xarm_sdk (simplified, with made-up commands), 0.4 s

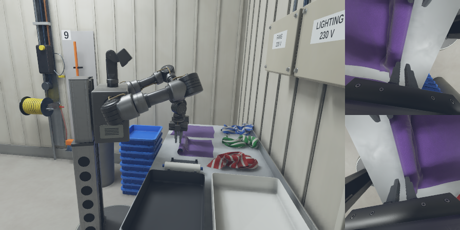R 426 -44 62, 0 0 -100, 94 -33 0, 15. L 470 89 63, 0 0 -100, -94 33 0, 13. Base. Camera 136 -1286 558, 19 95 -25, 98 -19 1
right.set_servo_cartesian([425.7, -44.0, 62.4, 179.8, -0.1, 70.4])
right.set_gripper_position(119)
left.set_servo_cartesian([469.8, 89.4, 63.4, -179.8, 0.1, -109.5])
left.set_gripper_position(100)
base.move(0.0, 0.0, 0.0)

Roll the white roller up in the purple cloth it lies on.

right.set_servo_cartesian([426.4, -43.9, 51.9, 179.8, -0.1, 70.4])
left.set_servo_cartesian([469.3, 89.5, 52.3, -179.9, 0.1, -109.6])
